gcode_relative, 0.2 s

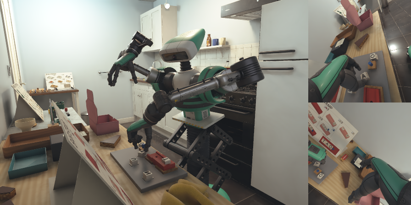R 496 32 290, 0 0 -100, 100 0 0, 96, tips 15 -12 123, 21 106 124, 4 106 125, -13 107 122, -28 104 102. L 543 225 52, 1 -3 -100, -35 93 -3, 17, tips 15 -25 124, 15 -71 126, 7 -43 74, -10 -40 66, -21 -39 59. Base. Camera 931 864 371, -57 -80 -19, -81 59 -4

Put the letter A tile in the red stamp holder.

T2 G91 G1 X-0.3 Y0.6 Z-9.9 A0.0 B-0.2 C0.1 S18.0
T2 M100 (thumb) -0.2 2.3 0.3
T2 M100 (index) 0.2 -1.3 0.3
T2 M100 (middle) -1.0 0.0 -0.2
